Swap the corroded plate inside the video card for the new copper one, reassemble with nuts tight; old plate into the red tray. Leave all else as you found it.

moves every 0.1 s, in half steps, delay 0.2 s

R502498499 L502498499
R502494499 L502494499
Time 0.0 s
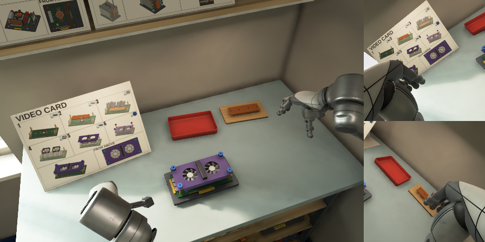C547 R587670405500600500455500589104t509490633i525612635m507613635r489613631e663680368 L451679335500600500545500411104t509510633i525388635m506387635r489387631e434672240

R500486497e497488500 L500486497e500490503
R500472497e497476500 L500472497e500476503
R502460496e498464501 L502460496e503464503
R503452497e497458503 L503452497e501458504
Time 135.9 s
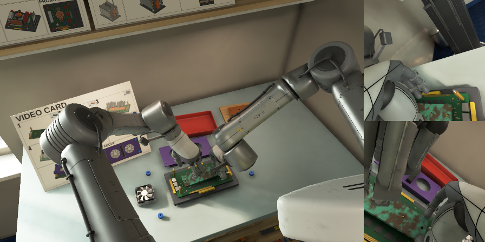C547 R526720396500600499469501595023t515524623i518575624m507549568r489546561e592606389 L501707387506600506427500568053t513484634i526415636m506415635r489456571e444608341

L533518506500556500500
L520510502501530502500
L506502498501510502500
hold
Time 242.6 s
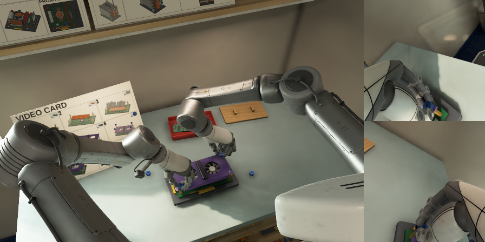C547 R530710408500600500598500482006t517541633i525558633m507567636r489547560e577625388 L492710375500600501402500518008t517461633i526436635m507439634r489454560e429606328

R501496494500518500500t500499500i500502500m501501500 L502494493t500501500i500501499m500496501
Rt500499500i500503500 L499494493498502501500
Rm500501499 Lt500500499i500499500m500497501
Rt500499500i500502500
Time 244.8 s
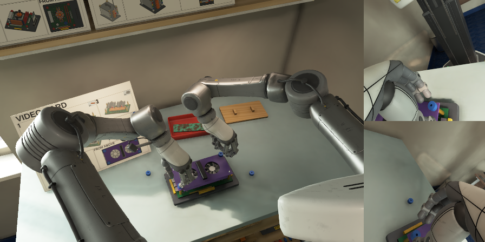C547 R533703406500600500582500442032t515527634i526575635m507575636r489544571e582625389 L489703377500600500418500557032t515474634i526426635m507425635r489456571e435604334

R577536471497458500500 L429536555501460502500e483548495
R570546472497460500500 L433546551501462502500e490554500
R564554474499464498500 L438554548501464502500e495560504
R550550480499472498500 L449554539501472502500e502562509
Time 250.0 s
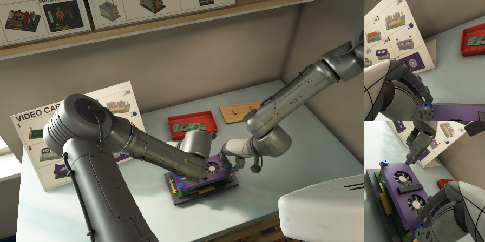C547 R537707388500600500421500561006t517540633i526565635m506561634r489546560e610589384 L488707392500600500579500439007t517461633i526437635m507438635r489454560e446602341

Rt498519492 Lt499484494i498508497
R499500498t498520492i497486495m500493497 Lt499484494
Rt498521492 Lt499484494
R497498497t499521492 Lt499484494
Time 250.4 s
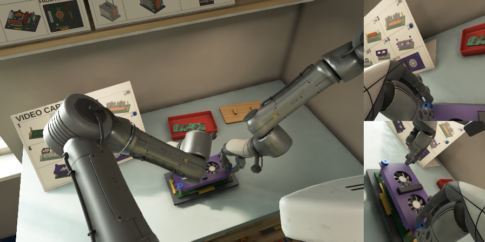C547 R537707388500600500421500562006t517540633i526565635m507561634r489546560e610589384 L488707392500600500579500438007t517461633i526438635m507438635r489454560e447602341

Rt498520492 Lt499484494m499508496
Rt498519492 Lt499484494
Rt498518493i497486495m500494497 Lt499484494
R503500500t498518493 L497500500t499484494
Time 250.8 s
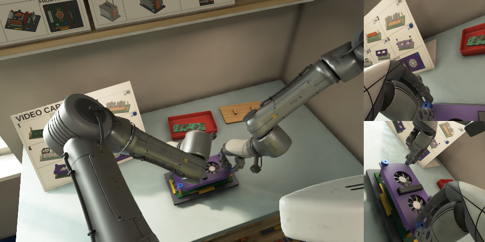C547 R537707388500600500421500562006t517540633i526565635m507561634r489546560e610589384 L488707392500600500579500438007t517461633i526438635m507438635r489454560e447602341

R504502502t498518493 L494502499t499484494
Rt498518493 L496502498t499484495
R500502500t498518493 L499502498t499484495
R500504497t498518493 L499504498t499484494
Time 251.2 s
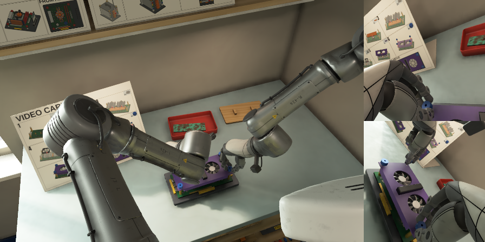C547 R537708388500600500421500562006t517540633i526565635m507561634r489546560e610589384 L487708392500600500579500438007t517461633i526438635m506438635r489454560e446603341

R500506497t498518493 L500506497t499484494m500507497
R500506497t498518493 L502506499t499485494
R500506497t498518493 L502506499t499485494
R500504497t498518493 L500504497t499484494
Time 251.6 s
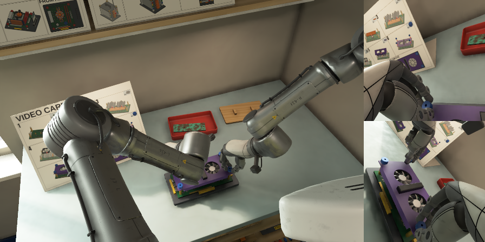C547 R537709389500600500421500562006t517540633i526565635m507561634r489546560e610590385 L487709392500600500579500438007t517461633i526438635m506438635r489454560e446604341

Rt497518493 Lt499484494
Rt498519493i498487495m500495498 Lt499483494
Rt498519493 Lt499484494
Rt497518493 Lt499484494
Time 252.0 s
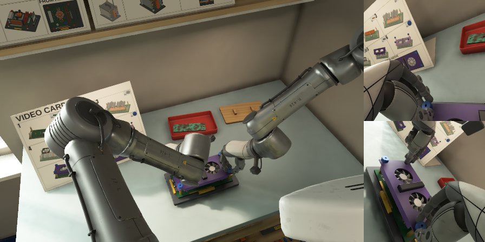C547 R537710389500600500421500562007t517540633i526564635m507561634r489546560e610591385 L487710392500600500579500438007t517461633i526438635m507438635r489454560e446605341

R500500497500534500500t497518493e488516507 L499498498500536500500t499484494
R499500496500584500500t497518493 L498498501500584500500t499484494e443494461
R498500494502612499500t497518493i497488496 L499498498500610497500t499482493i498509497m500508496e423496444
R498500494500618497500t497518493m499496498 L497498497500618497500t499479492i498510496m499510495e408516431
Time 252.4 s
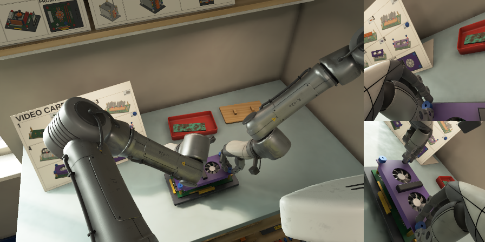C547 R537710389500600499428500569007t517540634i527564635m507561634r489546560e610593386 L487710392500600500572500430007t517461633i526438635m507438635r489454560e444604340

R497500497500618497500t497517493i497489496 L499498498500620497500t500476490i498512495m499511494
R499500496500618497500t497517494 L500498497502618499500t500476490
R500500497502618499500t498518493e432550501 L502498499502618499500t500476490i497511496m500510495
R500500497502618499500t498519493i497488495m500495498 L503498500500620497500t500476490
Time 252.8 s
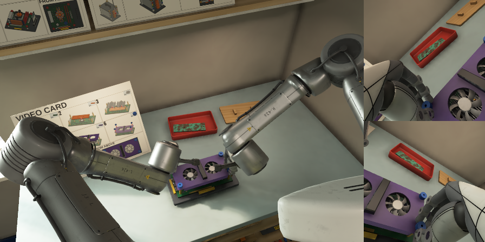C547 R537710388500600499507501600007t517539634i526563635m506561634r489546560e595603389 L487710392500600499494499400006t517461633i526438634m506439634r489454560e428605327

R500500497499618498500t498519492 L503498500500620497500t500476490e526498525
R502500499499618498500t498520492i497487495 L504498499499620498500t500476490m500510496
R502500499500616500500t498520492m500494497 L506496501499618498500t500476490m500509496e540542550
R502500499500616500500t498519492 L507498499499618498500t499479492i498510496m500508496e542566551
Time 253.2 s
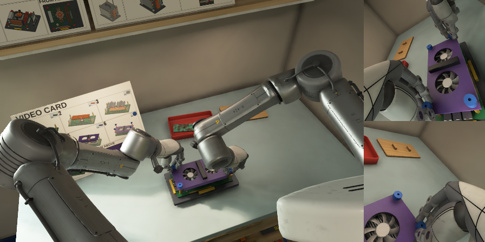C547 R536710388500600500582500557006t517540633i526564635m506561634r489546560e584614389 L487710392500600501418500443006t517461633i525439635m506439634r489454560e427603326

R502500499500618500500t499509497i499494498m500497499 L503498497498618501500t500490497i499504499m499503499e559566560
R503500500498614501500t500499500i500499500m500501500 L506498498497616503500t500499500i500499500m499500500e574564563
R503500500498580501500i500501500 L506498498497582503500t500501500m500499500
R503500500500532500500t500499500m500501500 L503498497498534501500i500499500
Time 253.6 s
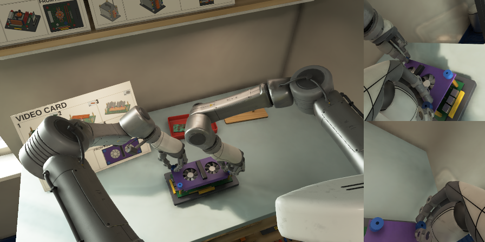C547 R536710388501600500596499471007t517540633i526564635m506561634r489546560e585625390 L487710393501600501404500529007t517462633i525438635m507439635r489454560e436612336

R500498497501508502500i500501500m500501500 L502498496i500499500m500498500
R500498497501500502500t500499500i500502500m500502500 L502498496498498501500t500500499i500498500m500498500
R503498497500464500500t499495500i499506500m500507500r500499502 L502498499498464501500t499504499i500494500m500493500r500501502
R502498496500414500500t499494500i499507500m500507501r500498505 L502498499500418500500t499505500m500492500r500501505
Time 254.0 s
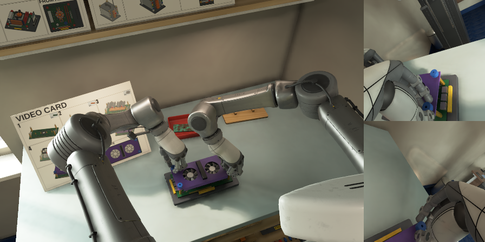C547 R536710388501600500579499438011t516537634i527566635m506563634r489546560e589629391 L487710392501600500421500562012t516465634i525437635m507437635r489454560e443617342

R499496493500388500500i499504500r500499506e460452492 L499496496500390500500i500496500m500495500r500503507
R498496491500382500500i500499500r500499506 L498496494502382499500t500502501i500498501r500502507
R503496495500382500500i500498500r500499505 L499496496503380500500r500501506
R506498498500382500500r500499504 L503496497503380500500t500499500
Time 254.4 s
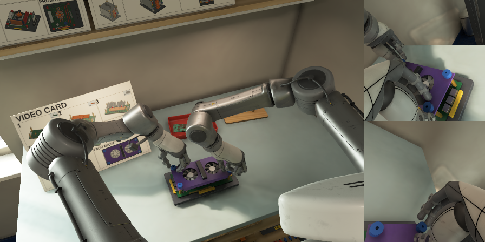C547 R536710388500600500599500486023t516532634i526572635m506570635r489545565e584623390 L487710393499600499401499514023t515469634i525431635m506430635r489455565e433614334

R507498499501382502500m501501500 L507494499503382497500m500500501
R506496501501382502500t500499501 L506496498503382497500r500500501e517454502
R504496499502382499500r500500501 L502496499503382500500e529470517
R504496499502382499500 L502496499501382502500e516514520
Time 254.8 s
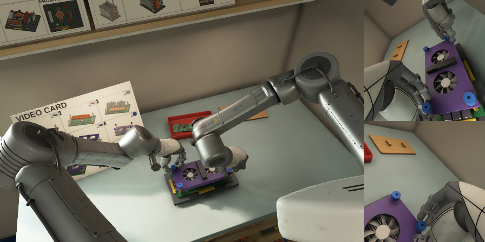C547 R536710387500600499573501569023t515531634i526571635m506570635r489544571e585612389 L487710392500600499427499431024t515470634i525430636m506430635r489456571e426603325

R503498500501382502500 L501500494500382503500e517546530
R503498500500382503500t500502500m500499500e585456493 L498502491498382504500i500502499m500501499
R504498499498382501500t501505500i500496500m500496500 L502502493499384506500t501497501i500506500m500505500
R504498499498382501500t501506500i500495500m500495500e567456484 L506500498499384506500t501496500e585516567
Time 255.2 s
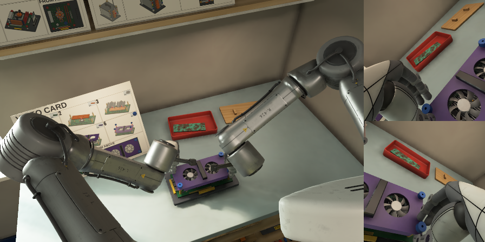C547 R537710388501600500492500600024t515530635i526571635m507571635r489544571e597602388 L487710393502600499509499400023t515469634i525430636m506430636r489457571e430604329

R504496499500416503500t501505500i500495500m500495500 L506500495499418506500t501495500m500505500
R503496497500464503500t500503499i500499499m500499499 L503498495499466506500i500502499m500501499
Rt501510497i499495498m499496498r500500498 L499498496500492503500t501490497i499506498m500505497r500500498
R497496497t502518494i498491497m499492497r500500497 Lt502482493i499510496m500510495r500500497
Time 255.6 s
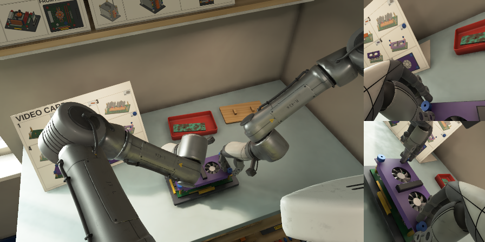C547 R537710388501600500423501564014t516536635i526567636m507566635r489544571e610593386 L488710392501600500577499436015t516466634i525435636m507433636r489457571e443607340

R500496497501502502500t502520492i498490497m499491496r500500497 Lt502475490i498514495m499513494r500500497
R499498498501536502500t501515495i499493498m500494498r500500497e491518508 L500496497500536500500t502479491r500500497
R497498497500584500500t501515494i499492497r500500497 L500496497500584500500t501487495i498510497m500508497r500500497e446492462
R495496497499610498500t501517493i499491497m500494497r500500497 L497496497502610499500t501486495r500500497
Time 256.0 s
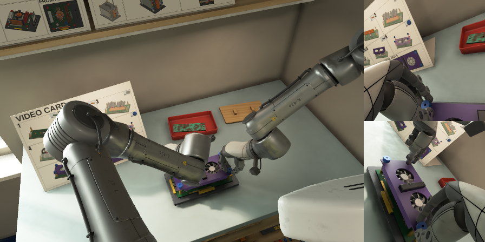C547 R537710388500600500421500562008t517540633i525565635m506563634r489544569e611593386 L487710392500600500579500439007t517460633i526437635m506436634r489456569e445607341

R495498497502616499500t501519493m500493497r500501497e418548513 L496496495502618499500t501484494i497511496m500509496r500500497e423494436
R496498498502618499500t501521492i498490497m499491496r500501497 L499496496502620499500t501483494m500509496r500499497
R497498500502618499500t501521492r500501497 L500496497500620497500t501484494i498510496r500499497
R499498498500618497500t501519493i498491497m500492497r500501497e432550501 L500496497500618497500t501486495i499508497m500507497
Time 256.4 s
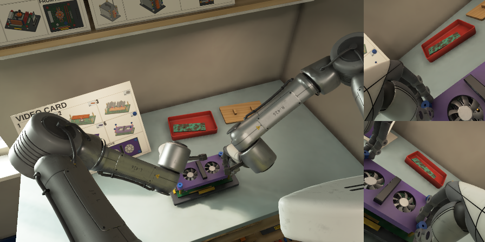C547 R537710388500600499484501599007t517540633i526564634m507563634r489544565e600602389 L487710392499600500516500401007t517460633i526437635m506436634r489456565e431605330

R499498498500618497500t501516494i498492497m500494497 L499496498500618497500t500487495i499507497m500506497r500499498
R500498500502618499500t500514495i499493498m500495498r500501498 L500496500499618498500t500488496m500506498
R502498499500618500500t500511496i499494498m500495498r500501499 L503496500499618498500t500488496r500499499e540512543
R503498500500618500500t500510496m500496498 L503494500499620498500t501485494m500506497r500499499e536546548
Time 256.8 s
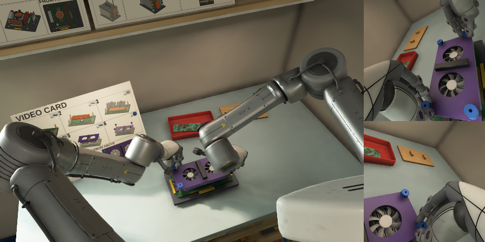C547 R536710388500600500567500574007t517540633i526564635m506563634r489545561e586612389 L487710392499600500433500426007t517461633i526438635m506437634r489455562e425603324

R503498500500618500500t500509497i499495498 L502496499499618498500t501485495m500506497e541568554
R503498500500618500500t500504499i499498499m500498499 L500498500497616500500t500493498i499503499m500503499
R504498499498616501500t500501500i500501500m500499500 L503496500498616501500t500501500i500501500m500501500r500501501e577562566
R504498499498582501500t500500499m500501500 L506496501498582501500t500502500i500501500m500500499
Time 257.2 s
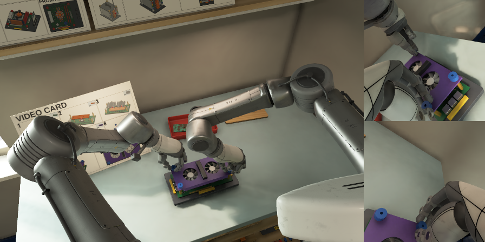C547 R536710389500600500600500493008t517539633i526564635m506563634r489546560e585624390 L486710392500600501400500507007t517461633i526438635m507437634r489454560e433610333

R503498497500534500500t500500499i500501500m500501500 L504496499497534503500i500500499m500499500e532528523
Ri500502500m500502500 L500496497t500501500i500499499m500499500
R500496497t500499500i500503500m500502500 Lt500501500i500498500m500498500
R502496499498464501500t499496500i500505500m500505500r500499502 L500498497500464500500t499504500i500495500m500495500
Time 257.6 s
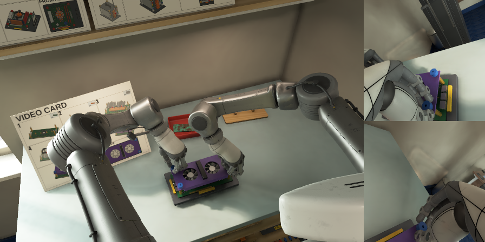C547 R536710389501600500579499439012t516537634i526565635m506564635r489546560e590631391 L487710393500600500421500561011t516463633i526436635m507435635r489455561e443617341

R500498497498416501500t499494500r500498505 L502498496500416500500t499503500i500497500
R498496494501390502500t499495501m500504501r500497507 L498496494500390500500i500497500r500500502
R497496493503384500500r500498507e468448492 L498494494502382499500t500502500r500501506
R501496494502382499500r500499505 L502494496502380499500t500502501i500498501r500501506
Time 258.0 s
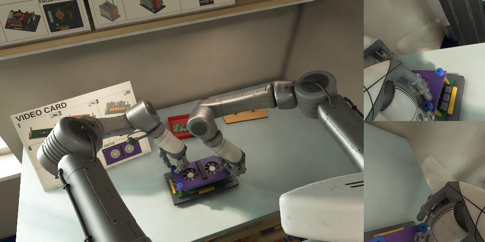C547 R536710389500600499594500465020t516533634i526570635m506568635r489545562e587628390 L487711393499600499406500535019t516466633i526432635m507431635r489455561e436616337

R503496497500382497500r500500504 L505496496502382499500r500501506
R504496499500384500500i500500501 L507494499503382500500r500501504
R504498499500384500500 L507496499503382500500t500501500m500499500r500501503e523444507
R506498498500382500500 L507496499503382500500r500500502e528468519
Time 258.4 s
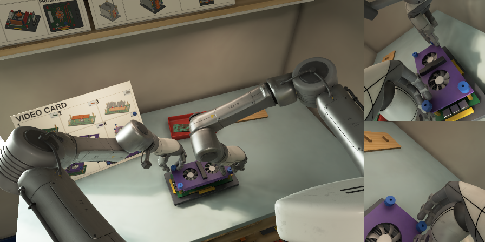C547 R536710388500600500586500551024t515530635i526571635m506570635r489543570e584616389 L486710392500600499414499449022t515469634i526430635m507430635r489456568e426607325

R505498496501382502500 L503498497503382500500e514514520
R502498496500382503500 L499500496501380504500e518544532
R502496496498382501500t500502500i500498500m500499500 L498500494498380504500i500501500
R504498499500382503500t501505500i500494500m500496500e585456488 L503502495498382504500t501496500i500505500m500503500e576518565
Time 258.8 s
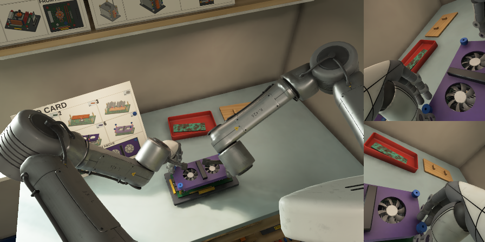C547 R536710388501600500514500599024t515530635i526571636m506570635r489543571e594605389 L488710393502600500486500401024t515469634i526430636m507429635r489457571e429601327

R507500499500384503500t501506500i500493500m500495500 L506502498499384506500i500506500m500504500
R506498498500418503500t501505500m500495500 L506498498499418506500t501496500m500504500e567510548
R503496497500466503500t501506499i499496499m500497499r500500499 L502498496501466504500t501496500m500504500
Rt500501500i499499499m500498500r501500500 Lt500498499i499502499m500501499
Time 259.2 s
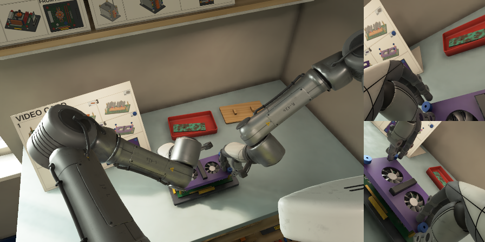C547 R537711388501600500431501573016t516534635i526566636m506567636r489543571e610596387 L487710392502600500569498427018t516467634i526434636m507431635r489456571e441606338

Ri499498499 Lt501490497i498506498m500505498r500500498
R500496497m501498500r500500501 Lt502481493i498511496m500509496r500500497
Lt501485495i499509497m500507497r500500497
Rt500501500 Lt500488496i499507498m500505498r500500497
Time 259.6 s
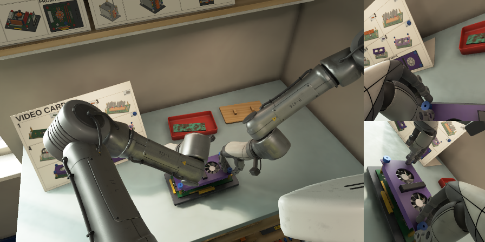C547 R537710388500600500421500561012t516537634i525565636m506565636r489543571e612594386 L487710392501600500579500438012t516463634i526437635m507434635r489456571e445607341

Rm500497499 L500496497t501486495i498508497m499506497r500500497
R502496496i500497500 Lt501486495r500500497
Ri500497499m500497498 L500496497t501485495i498510497m500507498r500500497
Lt501485495m500507498r500499497
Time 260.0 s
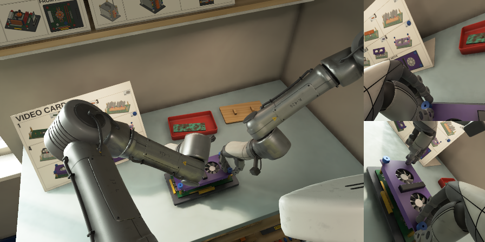C547 R537710388500600500421500562012t516537635i525565636m507565636r489543572e612594386 L487710392500600500579500438008t517461633i526438635m507435634r489456567e445606341

Lt501485495r500499497
R500498497500514500500m499496498 L500496497500514500500t500486495i498509497m500506497
R500498497500558500500e478528510 L500496497500558500500t500488496i498508497m500505498r500499498e463494473
R499498496500600500500i499497499 L499498496500598500500t500489496i499507497
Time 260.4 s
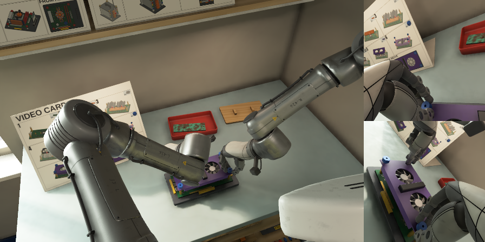C547 R537710388500600500421500562011t516537635i526564635m507565636r489543572e613594386 L487710392500600500579500438008t517461633i526438635m506436634r489455563e445606341

R496498495502616499500e425550515 L496496495499616498500t500488496r500499499e421494441
R497498497500618497500 L497496497500620497500t500486495i499508497r500499499
R499498496500618497500t500501499 L497496497500620497500t500485495m500506497e438500442
R500500497502618499500 L497496497500618497500t500485495e464492462
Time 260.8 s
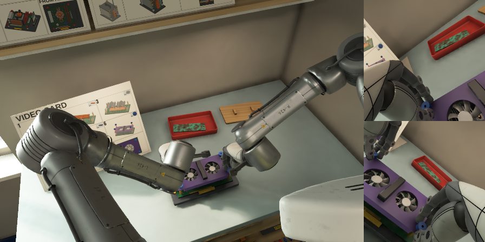C547 R537710388499600499473501596011t516537635i526564635m506563635r489543572e604602389 L487710392499600499527499404008t517462633i526439635m506436634r489454561e433605332

R502500499502618499500 L500496497500618497500t500485495i498509497
R502500499500618497500m500498500 L500496500500618497500t500485495
R502500499499618498500t501503499e466552499 L500496500500618497500t500486495
R502500499499618498500e473538499 L501496502500618497500t500486495i498508497m500506498e539528545
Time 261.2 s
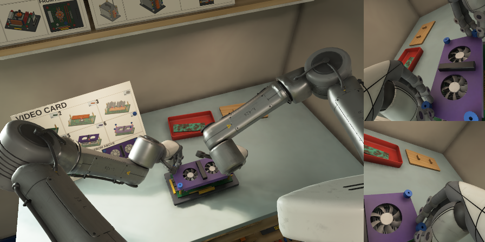C547 R536710388499600500549501587011t516536634i526564635m506563635r489543572e589613390 L487710392499600500451499413008t517461633i526439635m506436634r489454560e426603324

R502498499500616500500m500499500e486530499 L503496500499618498500t500487496e539558551
R501498502500616500500t500500499i499501500m501503500 L502496499497618500500t500491498i498505499m500503499e548570556
R503500500500616500500t499496500i499506500m501507500 L502496499497618503500t500498500i500501500m500501500e569568565
R506500501500602500500t499495500i499507500m500508500 L503496500497602503500t500500499i500499500m500500499
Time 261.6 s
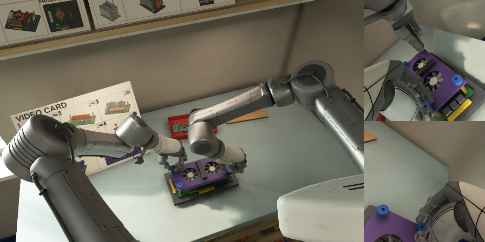C547 R536710388500600500600500504011t516536634i526563635m507563635r489543572e584621389 L487710392500600501400501496008t517462633i526439635m507436635r489454560e432608332

R506498501498558501500t499495500i500506500m500506500 L504498499497556503500t500501499m500500499
Rt500498500i501502500m500502500 L504498499498516501500i500500499m500499499
L502496496t500501500i500499500
R497498497501484502500 L500496497500486500500t500503500i500496500m500496500
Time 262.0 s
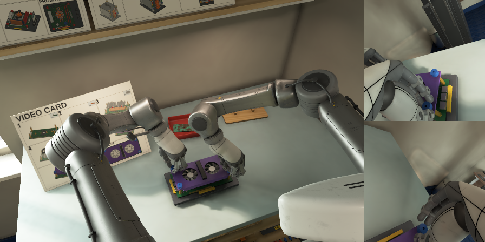C547 R537710389501600500579499439023t515531634i525570635m507571635r489543572e590629391 L486710392500600500420500561011t516463633i526437636m507435634r489454560e443616341

R500498497501440502500 L502496499500440500500t499505501i500493500m500495501r500502504
R500498497500400500500 L502498496500400500500r500503507
R498496494502384499500e465452492 L499496493500384500500i499496500r500502508
R498496494502382499500 L499496493502382499500r500501506
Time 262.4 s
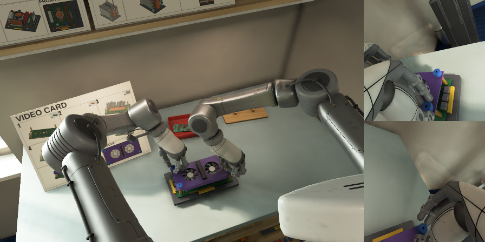C547 R537710389499600500589500455024t515531634i526570635m507571635r489543572e588627390 L487710393500600500411500545018t516467633i526433635m507431634r489454561e439615339

R502496496502382499500 L502496496502382499500r500500504
R506498498500380500500 L506496498502380499500
R507498499500382500500 L507496499503382500500
R504498499501384502500 L506496498503382500500r500500501e519464505
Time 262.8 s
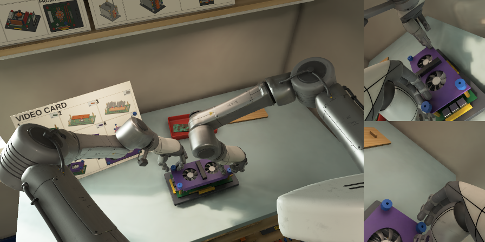C547 R536710388500600500591500541024t515531634i526570635m507571635r489543572e583616389 L486710392499600499409499459024t515469634i525430635m507429635r489457570e426607327

R503496497501382502500e549448497 L504496499503382500500e514502511
R505496496500382500500 L500500497501382502500e505540519
R503496497500382500500 L501500494501382504500
R503498497501382502500t500502500i500499500m500498500e587458494 L502502493498382504500t500497500i500502500m500502500
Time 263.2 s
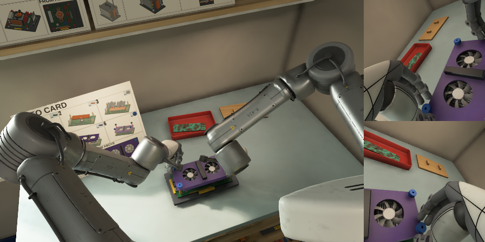C547 R537710388500600499524501597024t515531634i526570635m507571635r489543572e591605389 L488710392502600499476500403024t515469634i525430635m507429635r489457571e428601326

R507498499500382503500t501504500i500496500m500495500 L506500498498382504500t501495500i500505500m500504500
R507498499500396503500e554460484 L506500498499396506500t501495500m500505500
R506496498500442503500t501503500i500496500m499495500 L505500496499442506500t501496500i500505500m500505500
Rt500503500i500498500 Lt500497499i500501499m500501499
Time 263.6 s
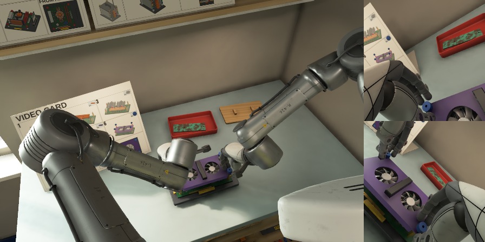C547 R537710388501600500439501579020t516533634i526569635m507569635r489543572e607595387 L487710392502600499561498421019t516467634i525432635m507431635r489457571e438607336

Rt499500500i499498500m500499500 Lt501488496i499505498m500506497r500500498
Rt500507498i499495498m500497498r500500498 Lt502480492i498509496m500510495r500500497
R500500497500514500500t501516494i498491497m500492496r500500497 L500498497501514502500t502480492i498510497m499510496r500500497
R500500497500558500500t502524490i498487495m499488494r500500497 L500496497500560500500t501481492i498511496m499511495r500500497
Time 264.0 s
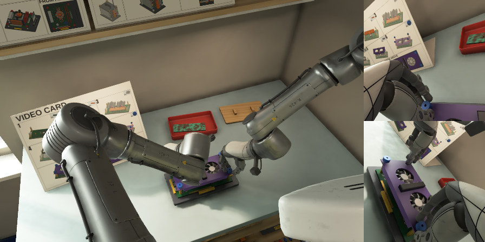C547 R537710388500600500421500562014t516536634i526567636m507565635r489543572e611592385 L487710392501600500579499439011t517461633i525435635m507433635r489457571e444608341

R497498497500600500500t502521491r500500497e453546518 L497496497500600500500t501480492i498511496m499511495r500500497e430492449
R495498497500616500500t502521491i498486495m499489495r500500497 L496498495502614499500t501479491i498512496m500512495r500500497
R496498498502618499500t501521491r500500497e412546509 L496496495500618497500t501478491r500500497e428492437
R499498498502618499500t502522491r500500497 L497496497500620497500t501478491m500511495r500499497
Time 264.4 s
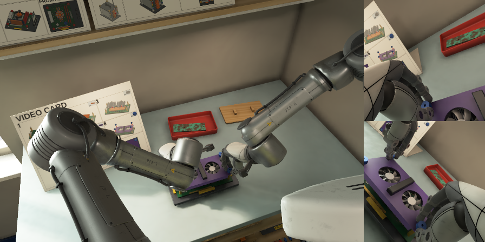C547 R537710388500600499452501588007t517541632i526565635m506562634r489543568e606598387 L488710392499600499548500412008t517459633i525436634m506435634r489457567e436607335

R499498498500618497500t502522491r500501497 L497498497500620497500t501478491r500499497
R500498500500616497500t501521491i498488496m500491496r500501497 L499496498500618497500t501478491i499510496
R500498500502618499500t501520492i498489496r500501497 L500496500500618497500t501479492m500510496r500499498
R501498502502618499500t501518493m501492497r500501498e467552501 L500496500500618497500t501480492e537500537
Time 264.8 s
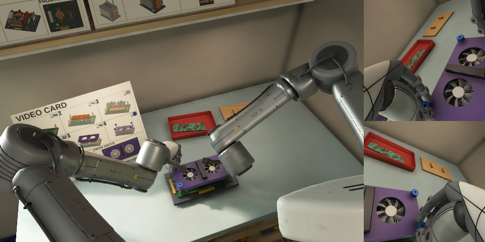C547 R536710388499600499539501592006t517540633i526564635m506561634r489544564e590608389 L487710392499600499461499408007t517460633i525437635m506435634r489456563e424605324

R501498502499618498500t501517494i497490497m501493497r500501498 L503496500499618498500t500480492i498509497m500509496r500499499
R501498502500618500500t500515494i498492497m500494497r500502499 L503496500500618500500t500481492i498507497m500508496r500498499e541558554
R504500502500618500500t500510497i498494498m499496498r500501500 L504496502500618500500t500488495i499505498m500506497r500499500e541580554
R504498502500618500500t500503499i500498499m500499499r500499501 L502498499498618501500t500496499i500501500m500501500r500501500
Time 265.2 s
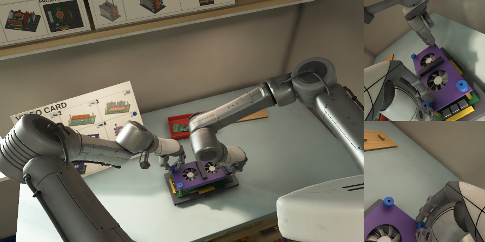C547 R536710388500600500596500527007t517540633i526564635m507562635r489545561e584619389 L486710392500600501404500473007t517460633i526437634m506436634r489455561e431603330

R506498501500604500500t500500499i501500500m500501500 L504496499497602503500t500500501i501500500m500499500e571558559
R506498501498558501500t500500499i501500500 L504496499497558503500t500501500
R503498500500518503500t500501500i500501500m500501500 Li500499500m500499500
Rt500501500i500502500m500501500 Lt500500499m500499500
